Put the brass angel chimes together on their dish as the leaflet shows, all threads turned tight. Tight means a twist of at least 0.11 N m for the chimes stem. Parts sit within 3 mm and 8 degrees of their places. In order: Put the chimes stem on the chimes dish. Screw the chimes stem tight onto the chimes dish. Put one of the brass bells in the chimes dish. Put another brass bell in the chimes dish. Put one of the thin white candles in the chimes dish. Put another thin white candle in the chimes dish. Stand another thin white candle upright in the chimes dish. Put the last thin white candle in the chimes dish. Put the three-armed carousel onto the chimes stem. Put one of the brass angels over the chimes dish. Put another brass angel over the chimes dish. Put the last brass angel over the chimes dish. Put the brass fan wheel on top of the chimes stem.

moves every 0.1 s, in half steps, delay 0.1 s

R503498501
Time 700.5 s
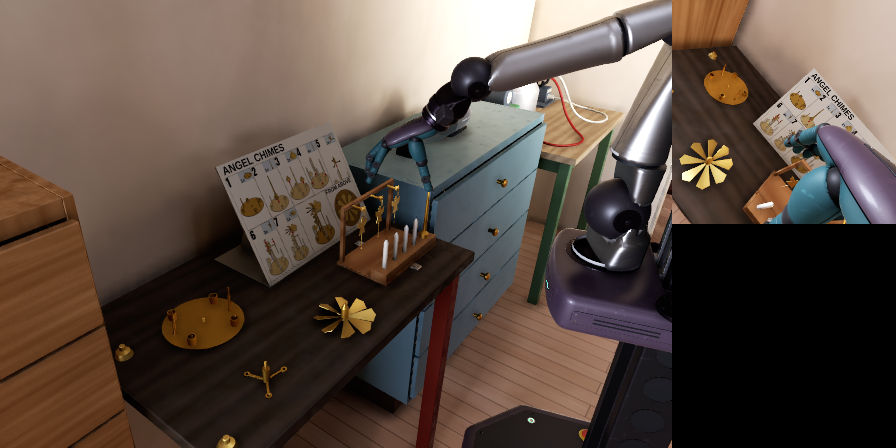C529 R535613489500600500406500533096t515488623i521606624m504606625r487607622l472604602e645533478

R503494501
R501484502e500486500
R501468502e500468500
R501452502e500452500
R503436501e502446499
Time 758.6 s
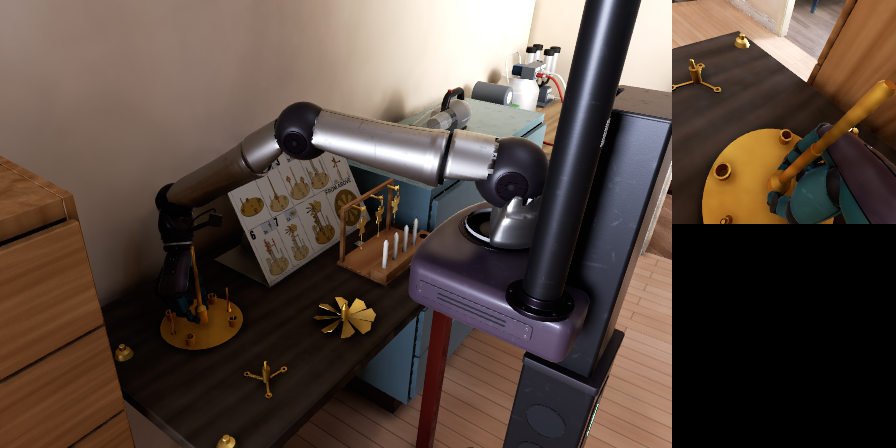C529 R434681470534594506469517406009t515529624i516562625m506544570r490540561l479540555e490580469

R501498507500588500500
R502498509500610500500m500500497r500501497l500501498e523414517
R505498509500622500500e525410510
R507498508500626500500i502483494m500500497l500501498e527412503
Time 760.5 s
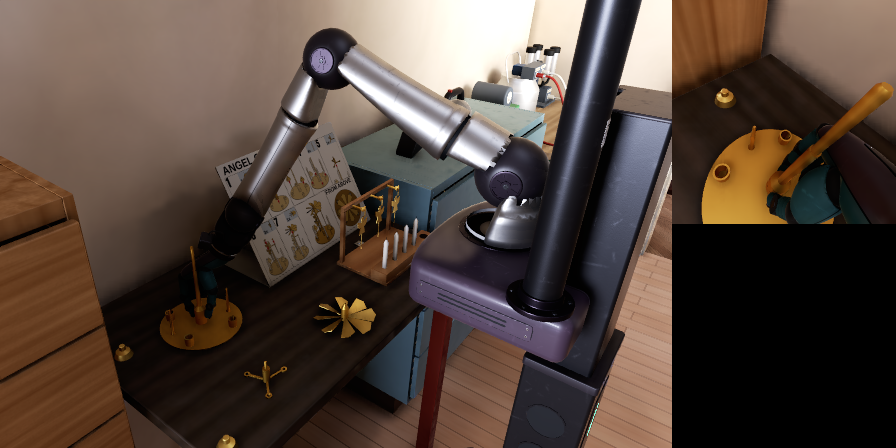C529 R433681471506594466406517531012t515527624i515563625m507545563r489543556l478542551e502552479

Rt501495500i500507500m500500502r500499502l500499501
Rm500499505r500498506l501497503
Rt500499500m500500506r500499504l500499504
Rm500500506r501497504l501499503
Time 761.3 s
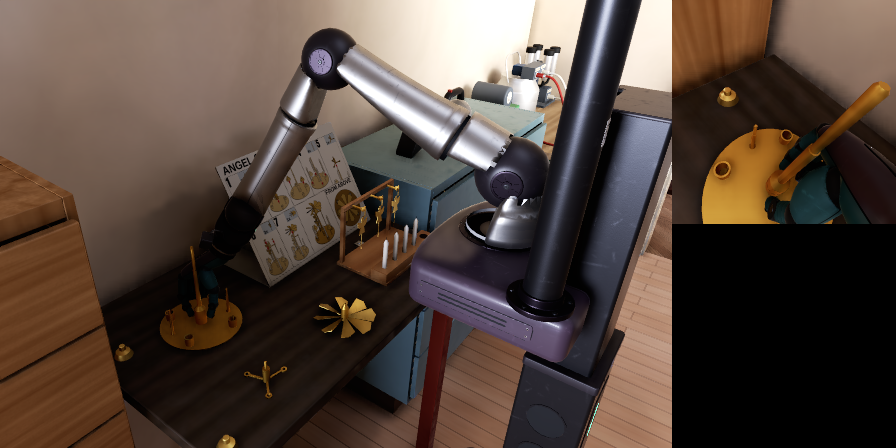C529 R434681471507594466405517526019t515523624i515570625m507544572r490540565l479539559e501552477

R497498497500400500500m500500502e469546474
R499498496500384500500m500500501
R502498496500376500500
R500498494502374499500
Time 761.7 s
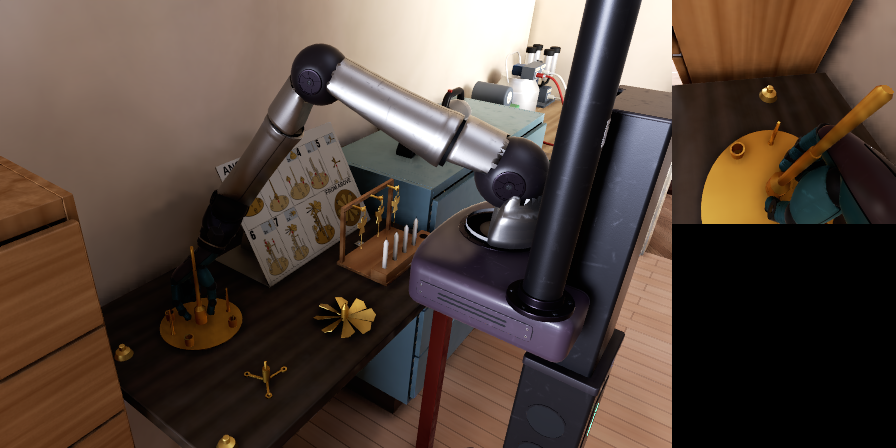C529 R433681470523594474405516475019t515523624i515570625m506544574r490540566l479539559e497557473

R502498496502374499500
R502498496502376499500e470602481
R505498496499390498500
R505498496499414498500
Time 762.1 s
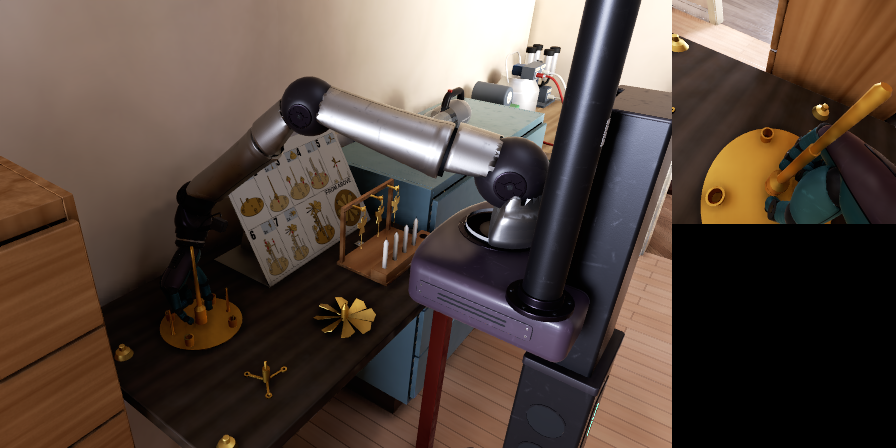C529 R433681471534594496442517420019t515523624i515570625m506544574r490540566l479539559e493571472

R505498496499444498500
hold
hold
hold
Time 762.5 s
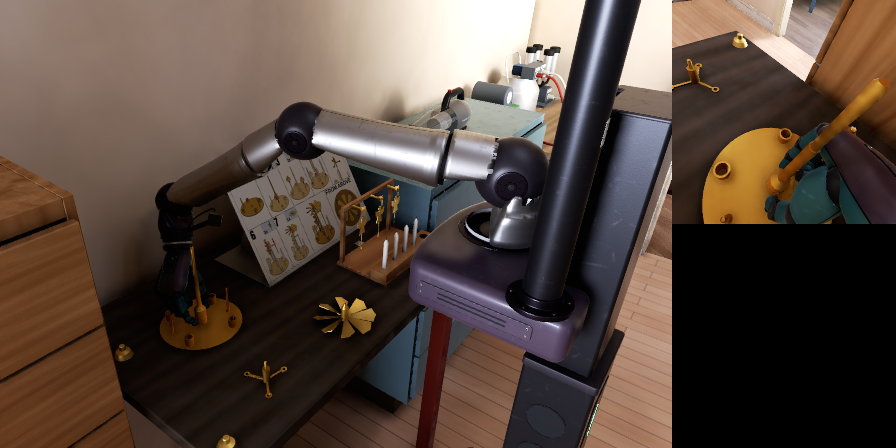C529 R433681470534594506470517406019t515523624i515570625m506544574r490540566l479539559e490581470

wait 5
R502498499
hold
hold
hold
hold
Rt500505500i500495500
hold
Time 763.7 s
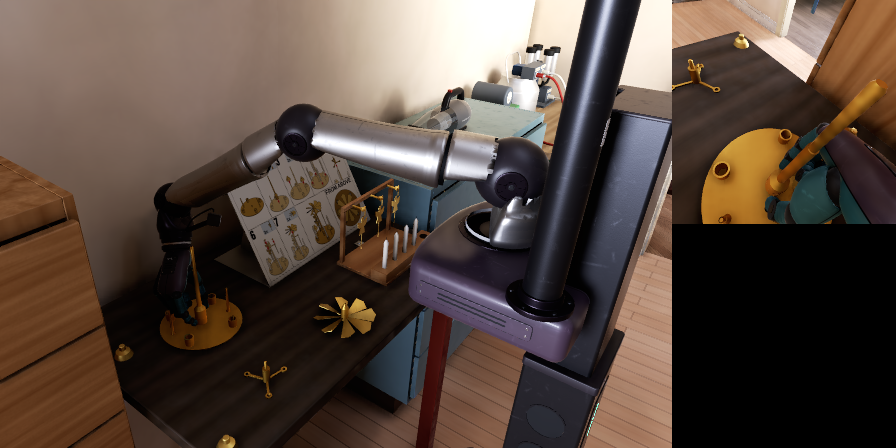C529 R433681470534594506471517406019t515523624i515570625m506544574r490540566l479539559e490581469

Ri500495500
Rt500504500i500495500
Rt500504500i500495500
Rt500500499i500499500
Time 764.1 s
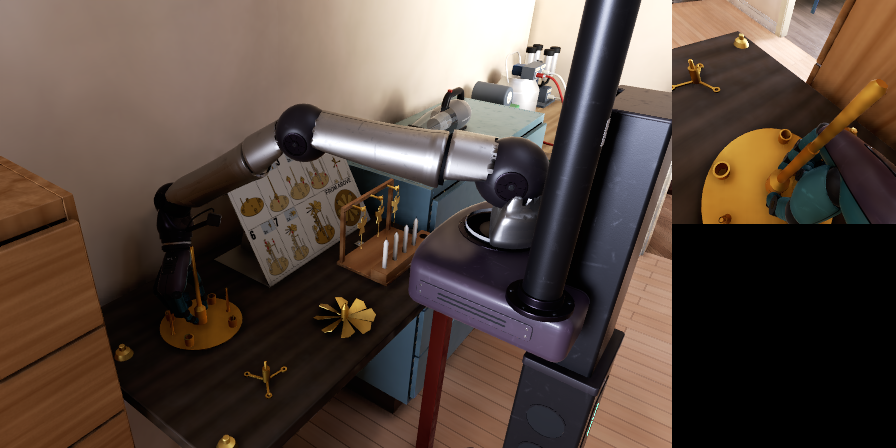C529 R433681470534594506471517406012t515527624i515565626m506544574r490540566l479539559e490581469

Rt501507498i501492497m500500499r500500499
Rt501515496i502485495m500500497r500500497l500500497
Rt502520494i503481493l501500497
Rm500500497r500500497
R503498503500506500500t502520494i503481494m500500497r500500497l501501498
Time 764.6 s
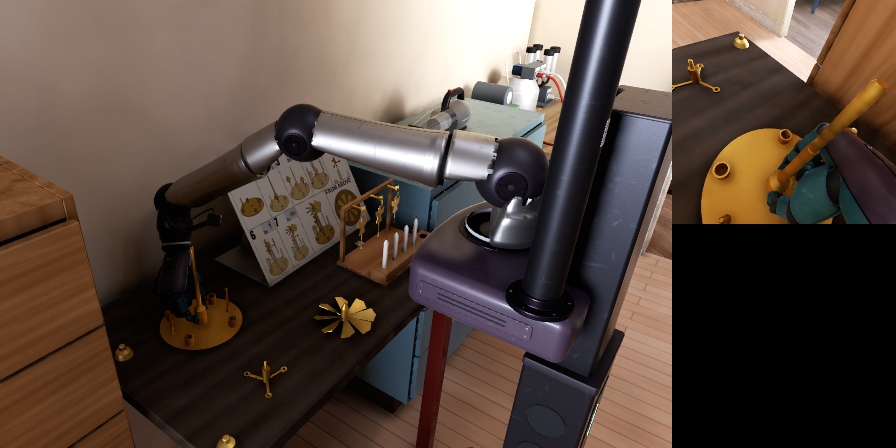C529 R433681470534594506471517406009t515529624i516563625m506544571r490540563l479539557e490581469

R503498503500518500500t502519494m500500497l500500498
R504498505500542500500m500500497r500500497l500500498
R504498507500574500500i503481493m500500497r500500497l500500498
R505498509500600500500
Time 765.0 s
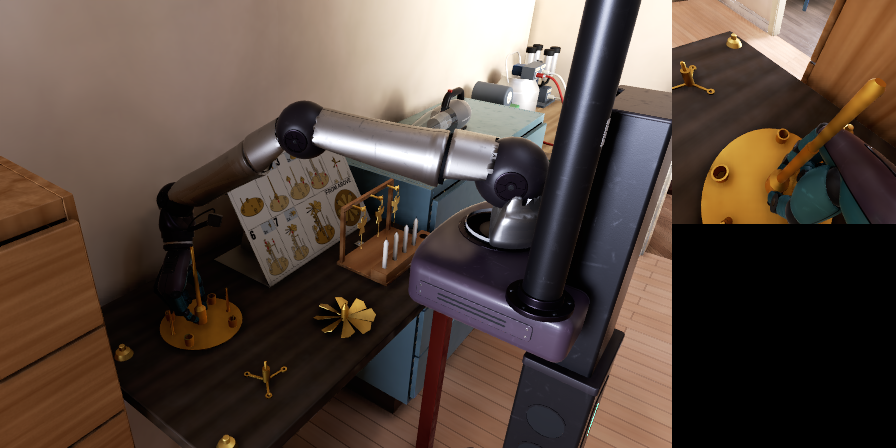C529 R433681470535594503463517409009t515529624i516563625m506544568r490540561l479540555e491579470

R506498510500616500500m500500497r500501497l500501498e525408513
R508498509502624499500
R508498509502626499500
R509498508500626500500t505520494m500501498r500501499l500501499
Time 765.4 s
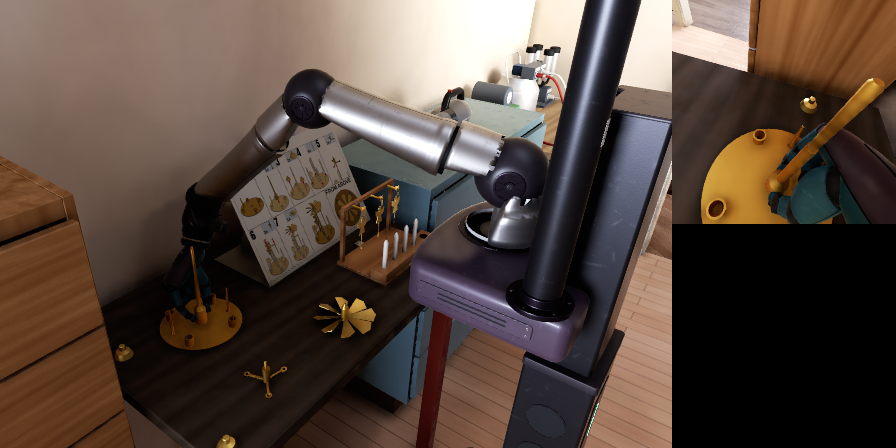C529 R433681471531594483419517443009t514529624i517562625m506544565r490541557l478541552e494566473

R511498506500626500500e530432511
R512498505500610500500e527448516
R511498504502586499500i502483494r499502499e525466523
R510500502502556499500e519482526
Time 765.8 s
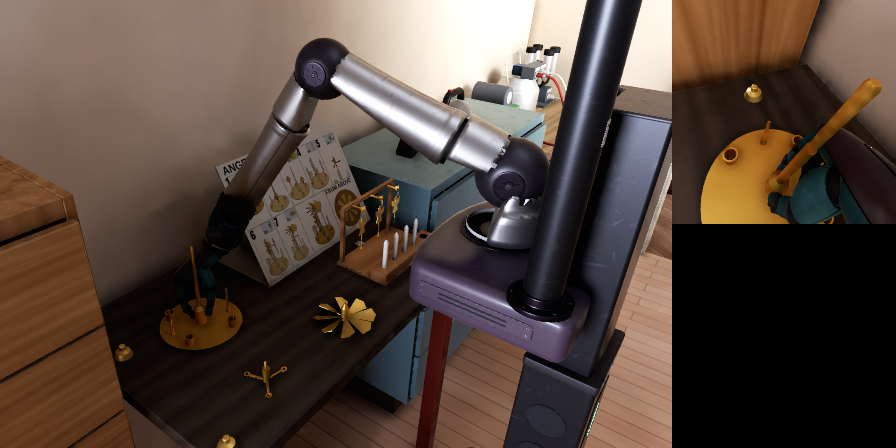C529 R433681471514593467402517507010t514529624i517562625m506545563r490542556l478542551e499554475

R506498500502530499500e510494518
Rt504514496i500488496
hold
Rt505515496
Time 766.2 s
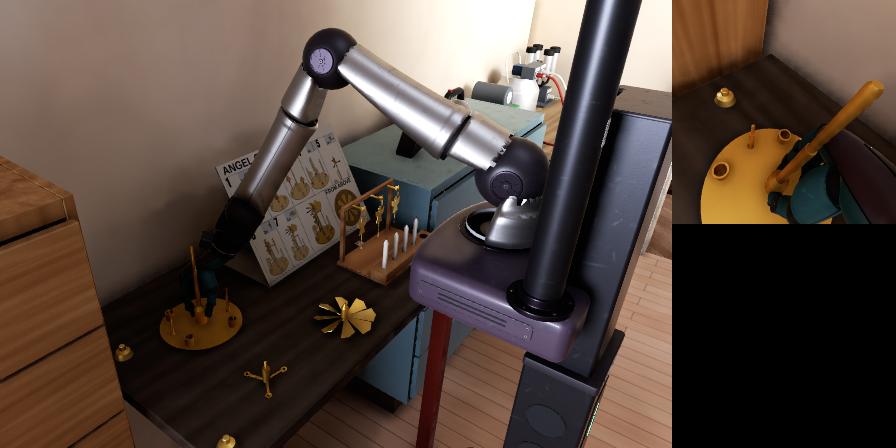C529 R434681471506594465406517530010t514529624i516562625m506545563r490543556l478542551e502552478

Rt504518495i502486495
Rt504520494i503484494
R504500499t502510498i501492498
Rt499500500i500500501
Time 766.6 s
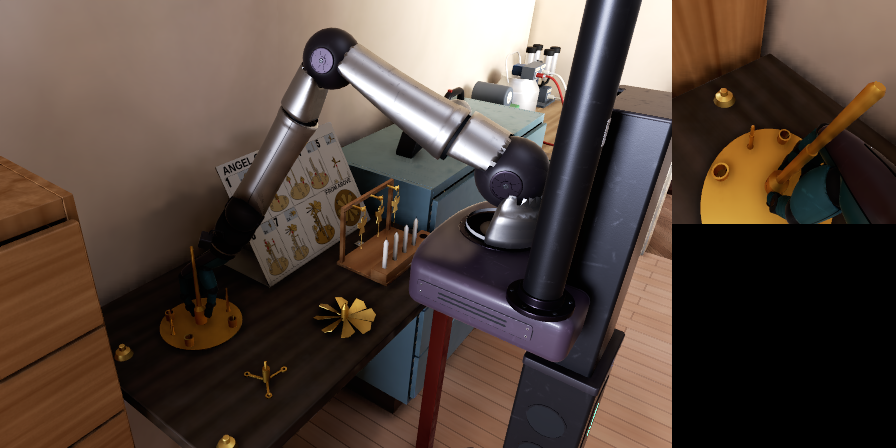C529 R434681471506594466406517531010t515528624i515562625m506545563r489543556l478542551e502552479

Rt500498500i500502500
Rt500496500i500504500
Rt500495499i499507499m500500502r500499502l500499501
Rt500497500i499507500m500497504r501497503l500500503
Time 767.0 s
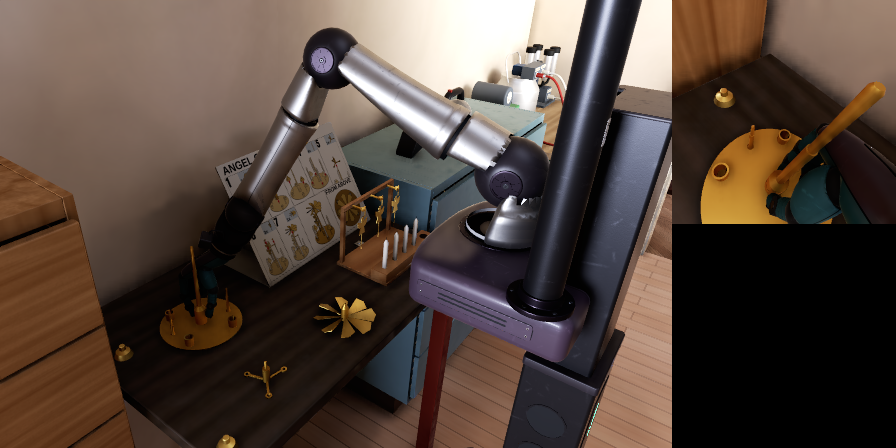C529 R434681471506594466406517531014t515526625i516564625m506545563r489543556l478542551e502552479

R503498500i500504500m500499506r500499505l501498505
Rm500500506r500499503l501499503
R503498500500494500500m500500506r500500502l501498504
R503498497500482500500m500500502r500501504
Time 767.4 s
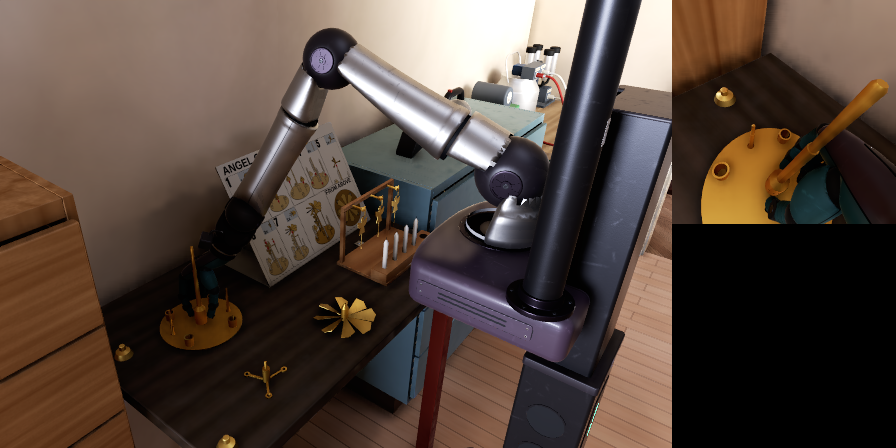C529 R434681471506594465406517530020t515523624i515571625m506544569r490541561l478540556e502552479

R499498496498458501500m500500502r500501504l501499503
R496498493498426501500m500500502l500500502
R496498495500400500500r500500501e471544472
R499498496502384499500m500500502r500499501
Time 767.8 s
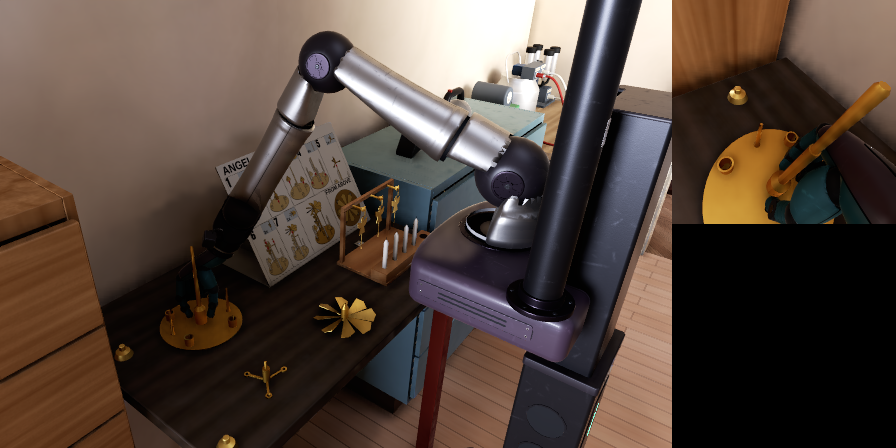C529 R433681471512594467402517513019t515523625i515571625m506543572r490542564l479539559e500554476

R502498496502378499500
R502498496502376499500r500499501
R502498496500376500500e470594489
R500498494500376500500
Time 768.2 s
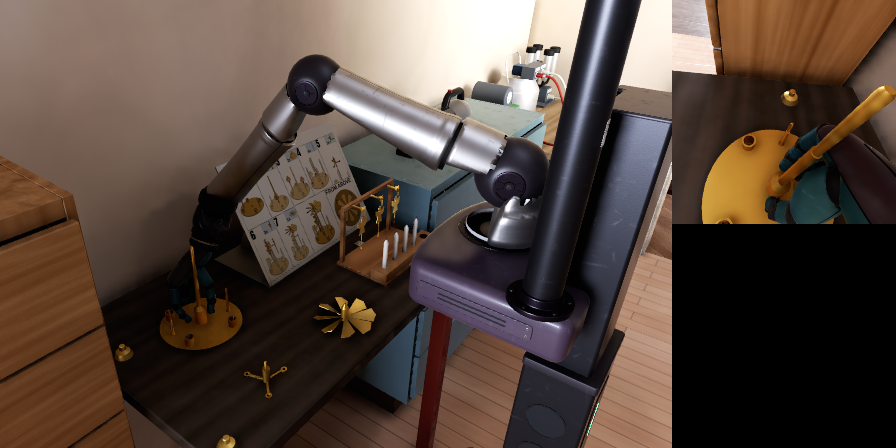C529 R433681470529594481414517451019t515523625i515571625m506543574r490541565l478539559e495563473

R503498495500390500500
R503498495500414500500
R506498498499444498500
hold
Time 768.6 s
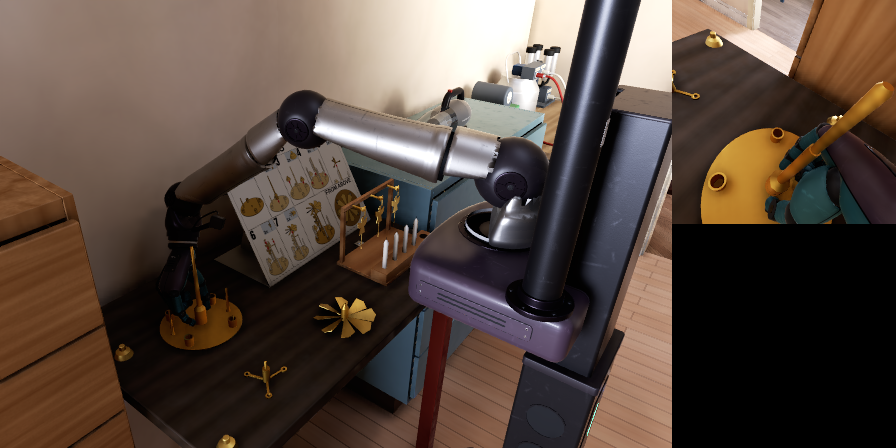C529 R433681470534594504462517409019t515523625i515571625m506543574r490540566l478539559e491579470

hold
R502498499500496500500
hold
hold
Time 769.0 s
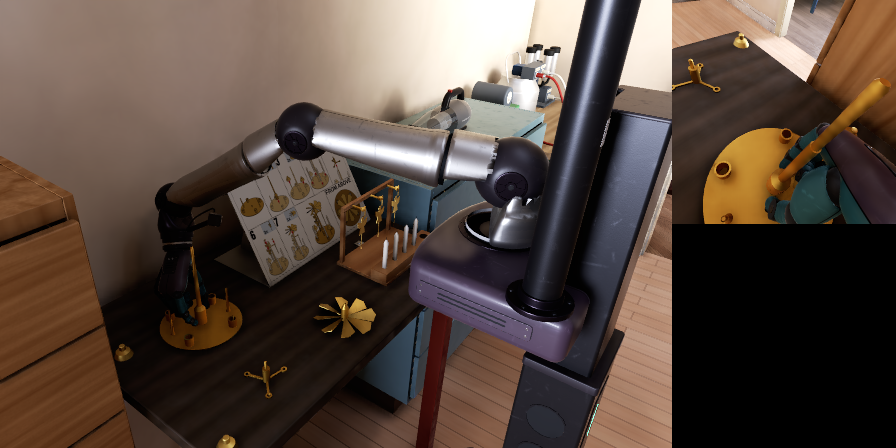C529 R433681470534594506470517406019t515523625i515571625m506543574r490540566l478539559e491581470

R503498500
Rt500506500i500495500
hold
Ri500495500
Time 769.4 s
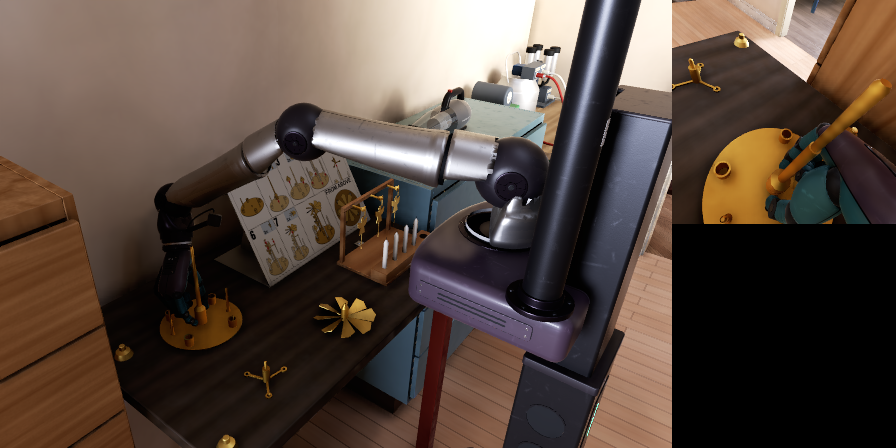C529 R433681470534594506471517406016t515525625i515569625m506543574r490540566l478539559e490581470

Rt500505500i500495500
Ri500495500
Rt500503499i500497499
Rt501510497i501490497m500500498r500500498l501500499
Rt502518494i503483494m500500497r500500497l501500497
R503498500500508500500t502520493i503481493m500500497
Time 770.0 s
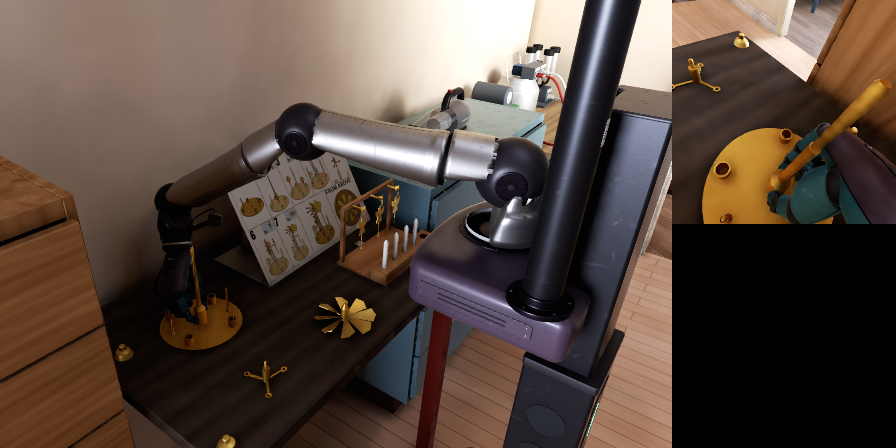C529 R433681470534594506471517406009t515530624i515564625m507544573r490540565l479539559e490581470

R503498500500518500500t502520493i503480493m500500497r500500497l501500497
R503498503500544500500m500500497r500500497l501501497
R502498506500574500500i503481494m500500497
R504498507500600500500i503482494m500500497r500500497l500500498e519420516
